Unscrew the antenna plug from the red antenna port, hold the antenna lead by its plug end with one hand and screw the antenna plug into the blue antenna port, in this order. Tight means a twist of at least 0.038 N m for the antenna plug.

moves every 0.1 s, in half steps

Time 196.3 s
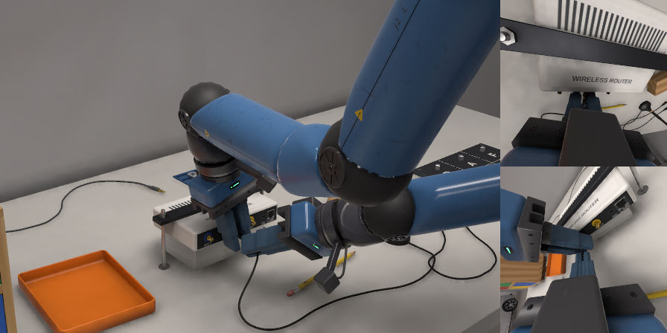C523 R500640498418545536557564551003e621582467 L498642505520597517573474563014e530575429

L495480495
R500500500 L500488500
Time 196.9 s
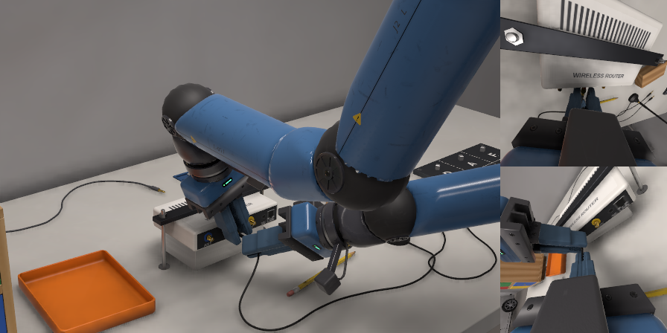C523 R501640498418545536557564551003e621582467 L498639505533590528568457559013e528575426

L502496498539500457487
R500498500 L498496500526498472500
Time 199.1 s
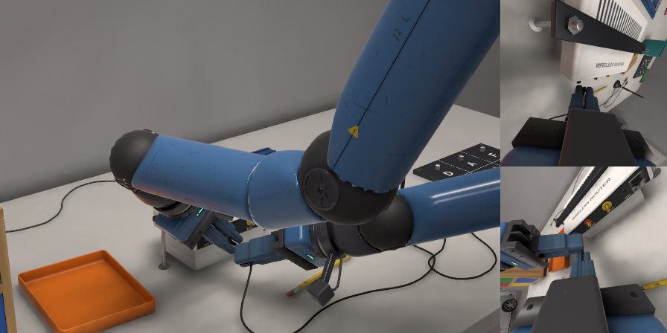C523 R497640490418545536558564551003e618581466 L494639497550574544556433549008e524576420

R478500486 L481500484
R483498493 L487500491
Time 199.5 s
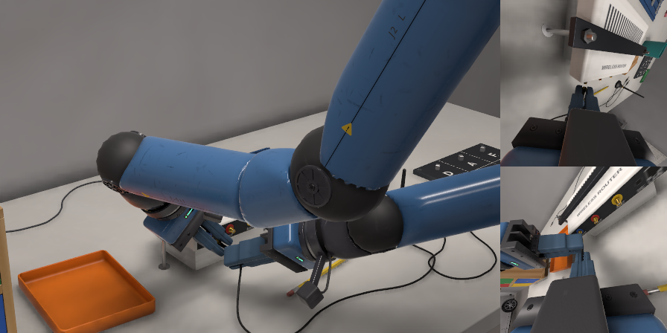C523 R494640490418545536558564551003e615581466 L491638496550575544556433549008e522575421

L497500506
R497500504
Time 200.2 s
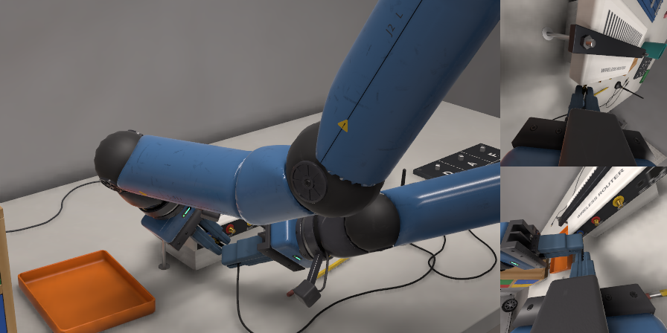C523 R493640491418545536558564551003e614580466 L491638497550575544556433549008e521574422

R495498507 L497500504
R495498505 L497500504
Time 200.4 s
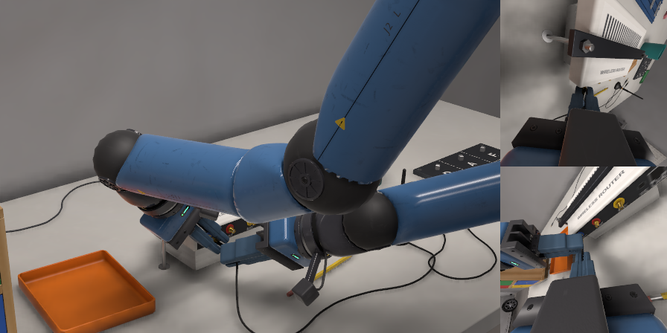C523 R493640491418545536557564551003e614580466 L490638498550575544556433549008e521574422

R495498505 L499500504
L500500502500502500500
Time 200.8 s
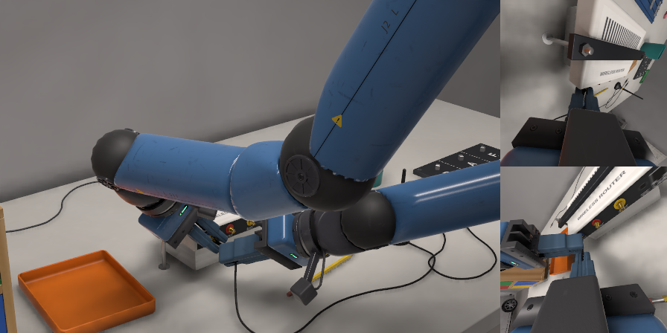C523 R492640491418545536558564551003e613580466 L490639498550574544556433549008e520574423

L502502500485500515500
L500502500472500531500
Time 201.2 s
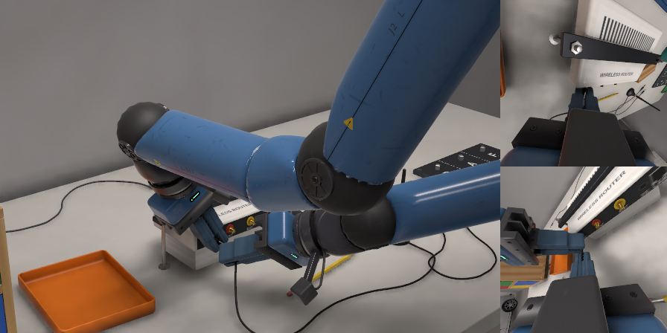C523 R493640491418545536558564551003e613580466 L490639498534589530567455559008e525575424

R497500504 L500502500468502537500
L500502500468502537500
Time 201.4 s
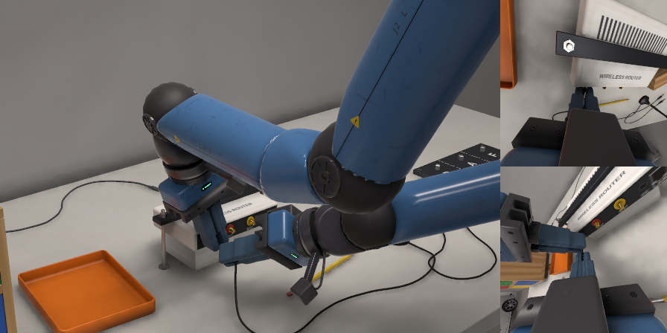C523 R492640491418545536557564551003e613580466 L490639498521596518572472563008e528575426

L500502500468500537500
L500502500467500536500
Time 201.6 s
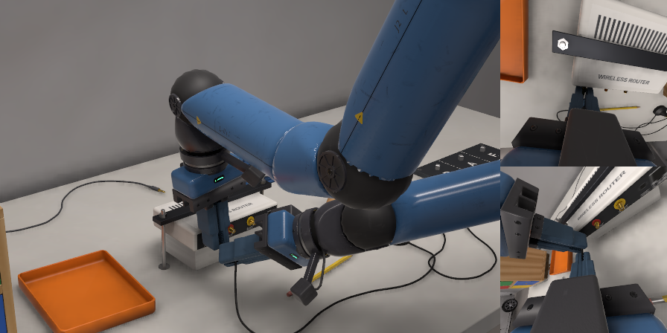C523 R492640491418545536557564551003e613580466 L489639498507600506575491566008e530575428

L500502498467500536500
L500502498467500536500
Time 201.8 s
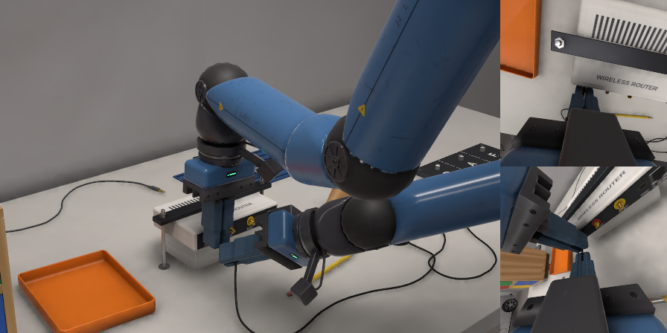C523 R492640492418545536557564551003e613580466 L489639498492599493575510566008e532574432

L498502498467500536500
L498502498469502535500
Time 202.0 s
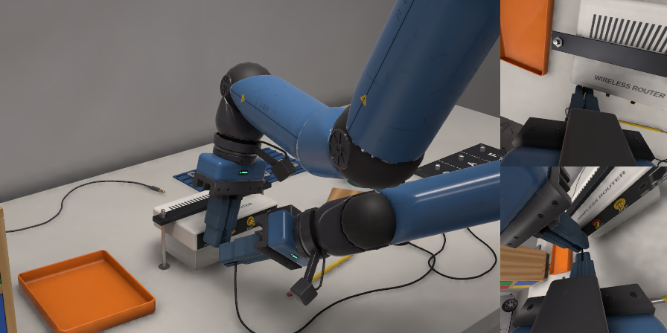C523 R492640492418545536557564551003e613580466 L489639497478596481572529563008e534572436

L500502500482502521500
hold
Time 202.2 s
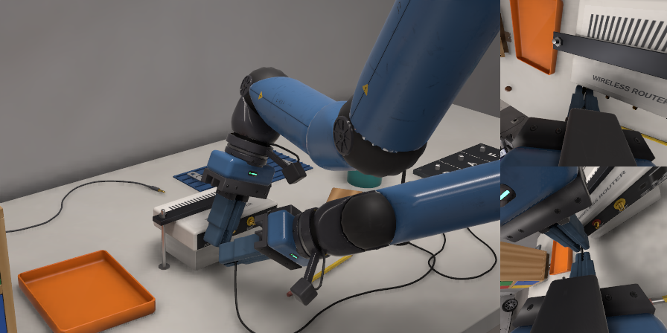C523 R492640492418545536557564551003e613580466 L489639497469591473569541560007e535571440

R498498502
hold
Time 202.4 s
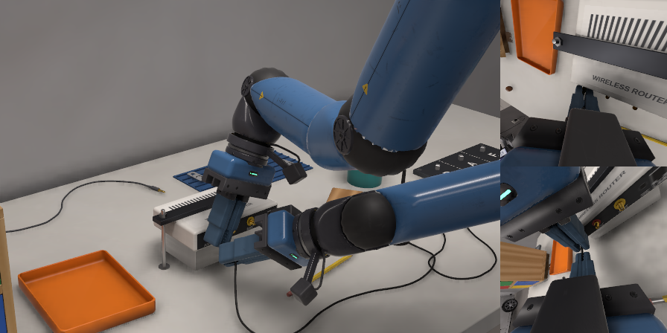C523 R492640492418545536558564551003e613580466 L489639497469591473569541560007e535571440

L500500500500500500510
L500502500500500500506
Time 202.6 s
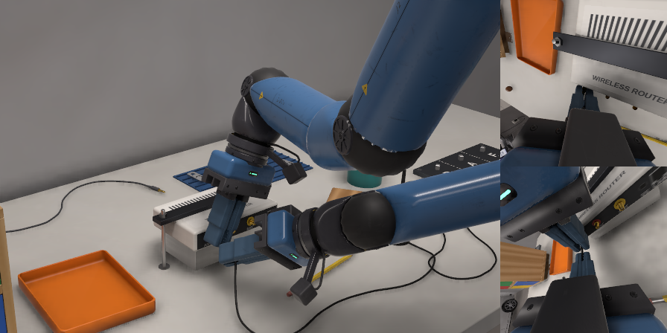C523 R492640492418545536558564551003e613580466 L489639497469591473569541560007e535571439

hold
hold
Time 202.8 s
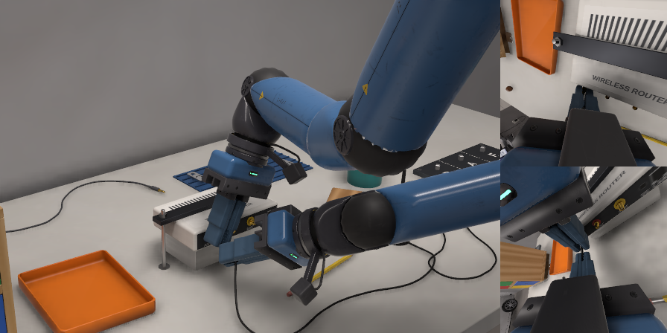C523 R492640492418545536558564551003e613580466 L489639497469591473569541560011e535571439

L500500500
hold
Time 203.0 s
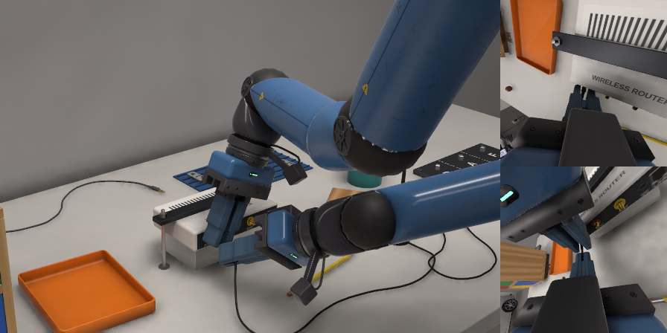C523 R492640492418545536558564551003e613580466 L489639497469591473569541560013e535571439

L500500500503500496500
L500500500516500481500
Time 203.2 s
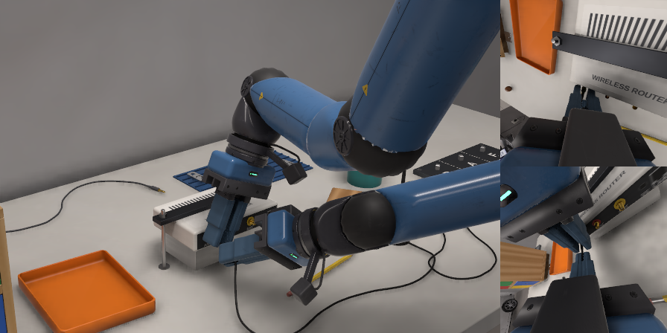C523 R492640492418545536558564551003e613580466 L489639497470592474570540560013e535571439

L500500502532498463500
L500500502539498457500
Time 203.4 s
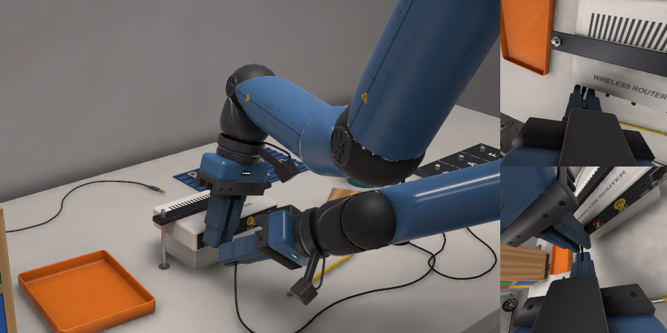C523 R492640492418545536557564551003e613580466 L489639498483597485573523564013e533573435

L502500500539500455500
L502500502539502455500
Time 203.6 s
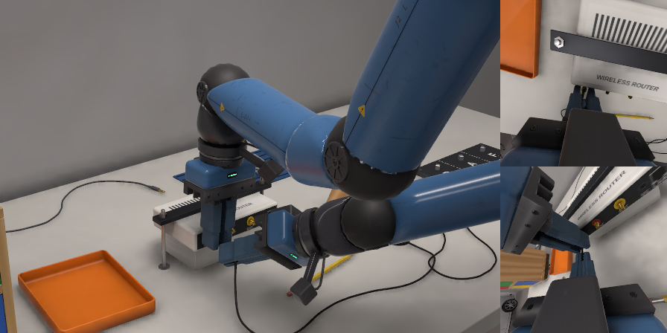C523 R492640491418545536558564551003e613580466 L490639497500600499575501566013e531575430

L500500502537500458500
L496500497523500474500
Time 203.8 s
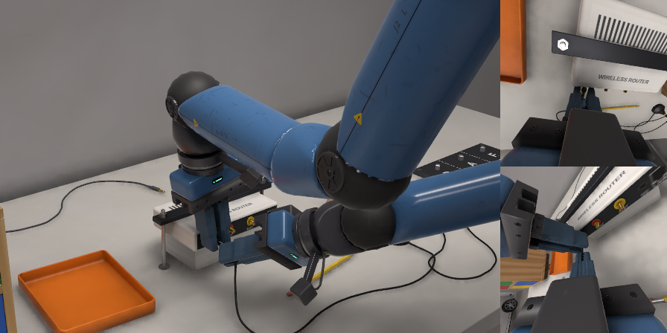C523 R492640491418545536558564551003e613580466 L490639498516598513574479564013e529575427

L495500495508500491500
L498508500
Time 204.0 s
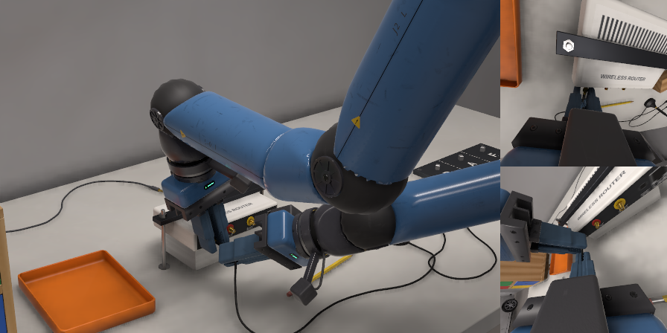C523 R492640491418545536558564551003e613580466 L489639497520596517573474563014e528575426

L502518500
L504524503
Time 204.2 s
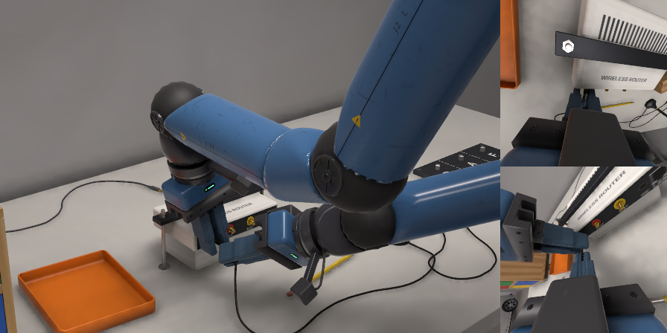C523 R492640492418545536557564551003e613580466 L489640498520596517573474563014e528575426

L504524503
L507514505
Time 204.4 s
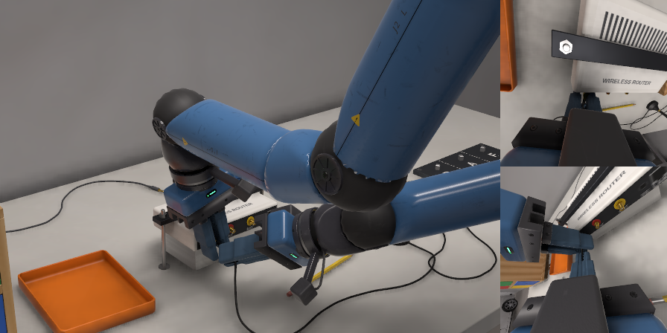C523 R492640492418545536558564551003e613580466 L490643498520597517573474563014e528575426

L511500508
L507488505
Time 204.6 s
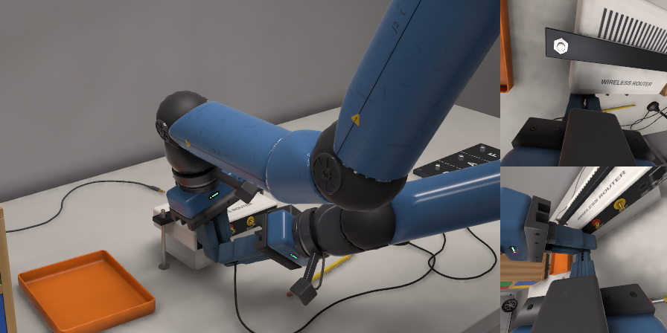C523 R492640492418545536558564551003e613580466 L491643499519597517573474564014e528575426

L500480500
L498476500
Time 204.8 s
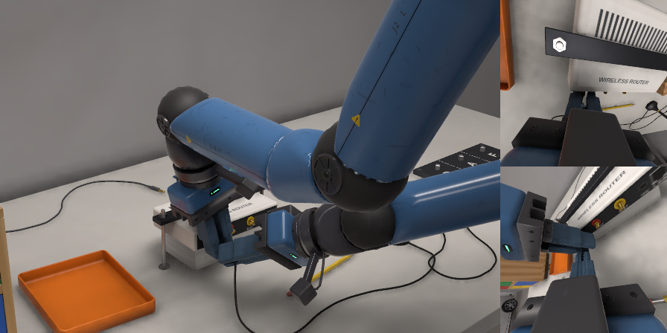C523 R492640492418545536558564550003e613580466 L491642499519597517573475564014e528575426

L496476499
L493486495
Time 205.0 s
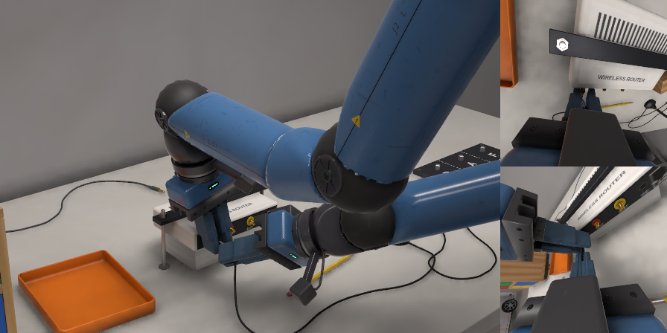C523 R492640492418545536558564550003e613580466 L490639498519597517573474564014e528575426

L489496492
L493510495
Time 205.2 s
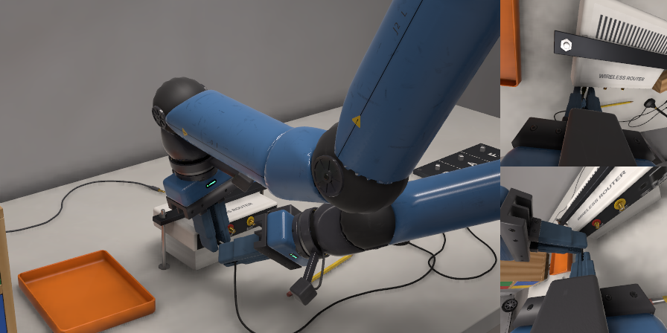C523 R492640492418545536557564551003e613580466 L489639497519597517573474563013e528575426

L500520500
L504524503
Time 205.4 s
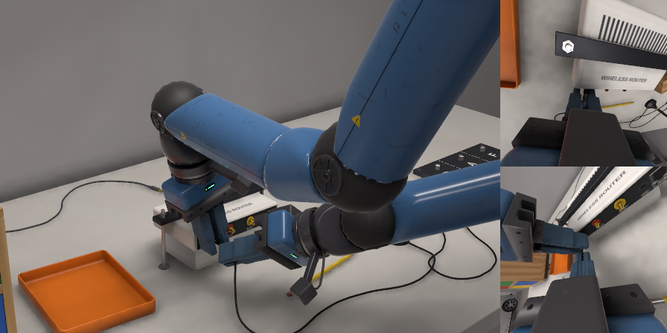C523 R492640492418545536557564551003e613580466 L489640498520597517573474563014e528575426

L504524503
L509512506
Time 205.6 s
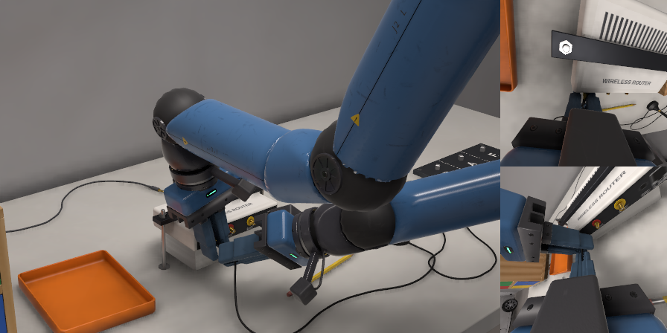C523 R492640492418545536557564551003e613580466 L490643498520597517573474563014e528575426

L513500509
L507488505
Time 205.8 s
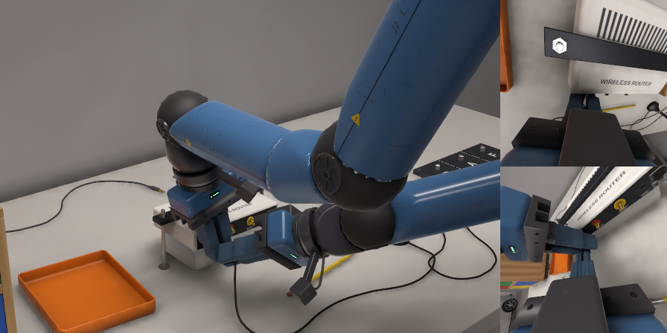C523 R492640492418545536558564551002e613580466 L491643499519597517573474563014e528575427

L500480500
L498476500
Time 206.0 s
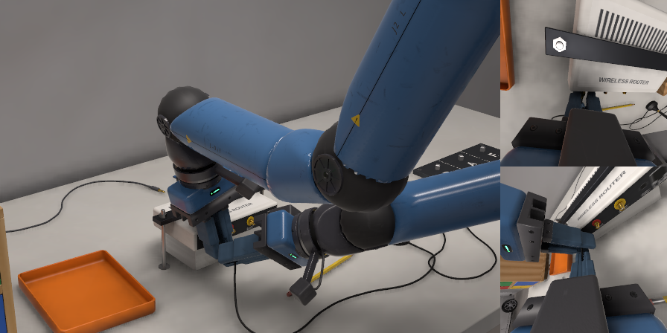C523 R492640492418545536558564550002e613580466 L491642499519597516573475564014e528575426

L496476499
L493484495
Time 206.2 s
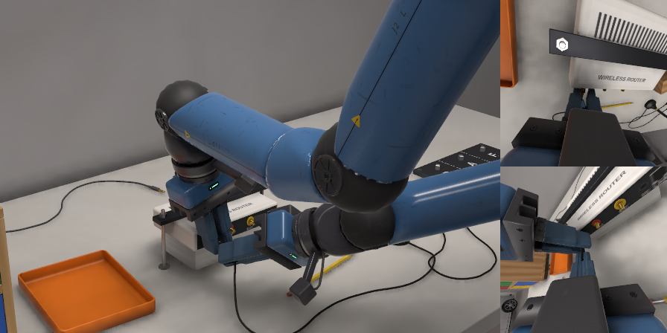C523 R492640492418545536558564550002e613580466 L490639498519597516573475564014e528575426

L489496492
L493510495
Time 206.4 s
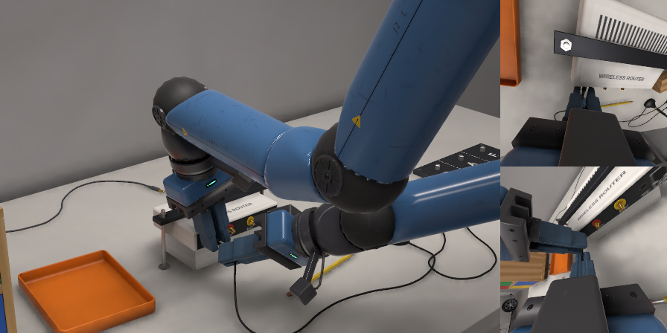C523 R492640492418545536557564551002e613580466 L489639497519597517573474563013e528575426

L500518500
L504524503
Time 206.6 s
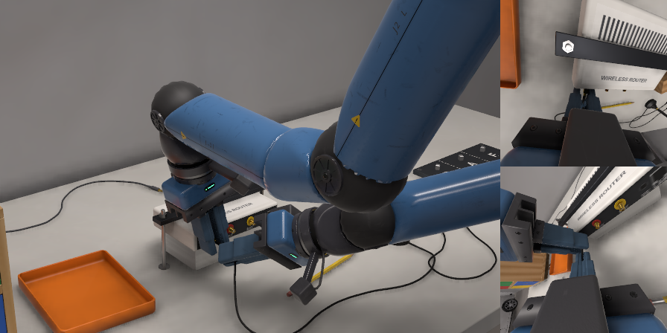C523 R492640492418545536557564551002e613580466 L489640498520597517573474563014e528575426

L504524503
L509514506
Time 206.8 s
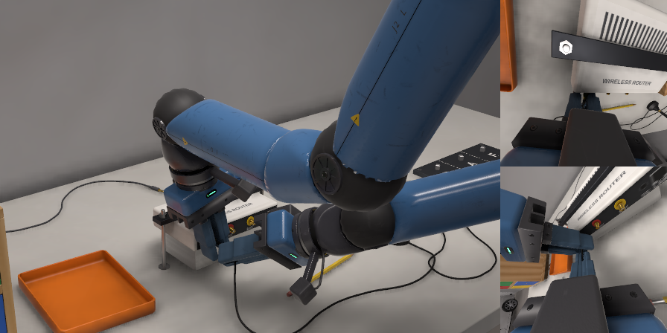C523 R492640492418545536557564551002e613580466 L490643498520597517573474563014e528575426

L513500509
L507488505
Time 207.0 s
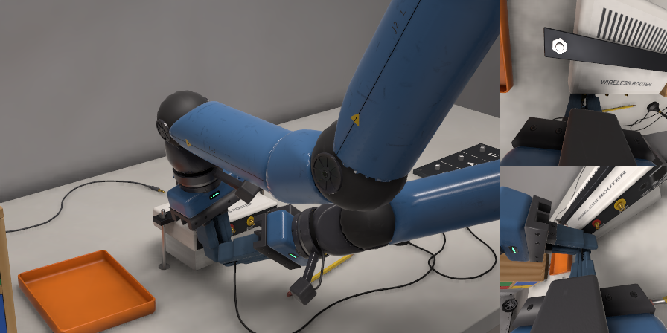C523 R492640492418545536558564550002e613580466 L491643499519597517573474564014e528575427

L500480500
L498474500
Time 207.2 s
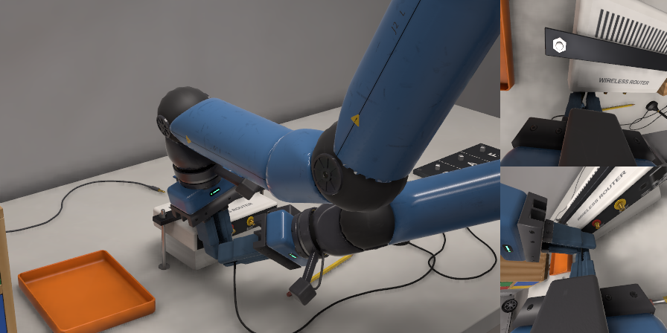C523 R492640492418545536558564550002e613580466 L491642499519597517573475564014e528575426

L498474498
L500480500
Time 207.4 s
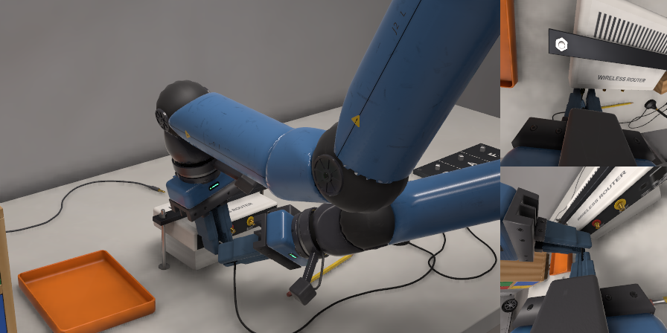C523 R492640492418545536558564550002e613580466 L490639498519597516573475564014e528575426

hold
L502494502
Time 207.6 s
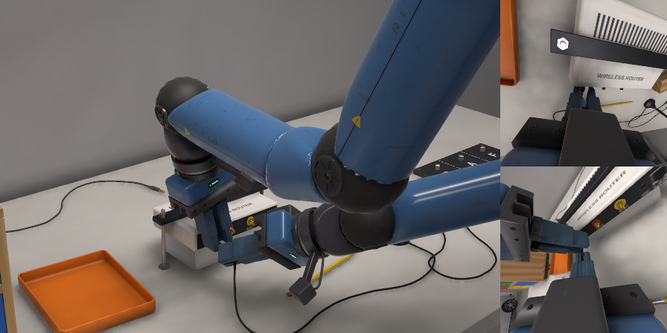C523 R492640492418545536558564550002e613580466 L490639498519597516573475564014e529575426

hold
L502496502
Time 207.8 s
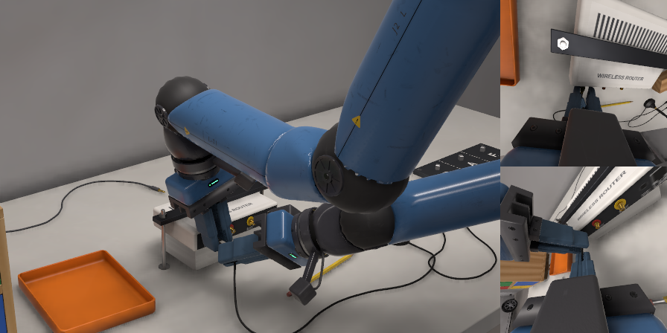C523 R492640492418545536558564550002e613580466 L490639498519597516573475564014e528575426

L494498497
L489502494
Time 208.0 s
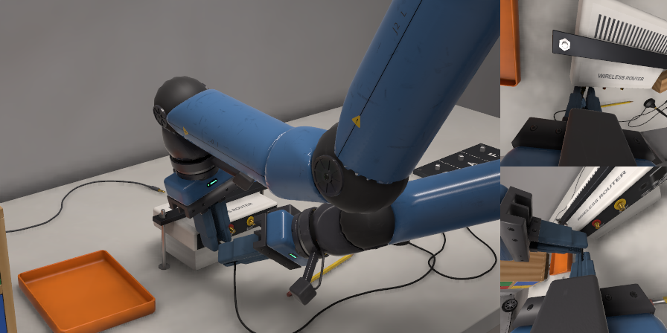C523 R492640492418545536558564551002e613580466 L490639498519597517573475563013e528575426

L493512495
L500520500
